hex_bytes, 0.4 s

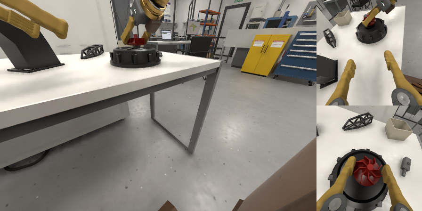R -84 4 463, -53 59 61, 75 0 66, 70. L -212 -14 238, 34 53 78, 92 0 -40, 76. Camera 838, 1 54 84, 100 -1 0

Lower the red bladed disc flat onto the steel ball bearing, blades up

7FD8018058008008000088008008008008008003DE
